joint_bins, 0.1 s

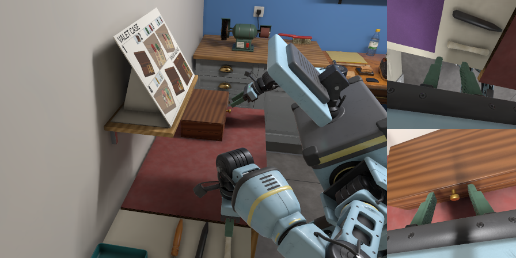R joints 112 114 -80 132 -110 39 -147, 441 -501 124, 78 0 -62, -3 -100 -4, 59. L joints 154 67 -103 122 108 -98 55, 416 321 152, -1 1 -100, 1 -100 -1, 34. Torso joints 308. Base. Camera 430 918 818, 13 -84 -52, -99 -16 2

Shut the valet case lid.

135 127 131 127 135 137 124 138 126 128 127 128 127 129 128 79 131 128 128 128
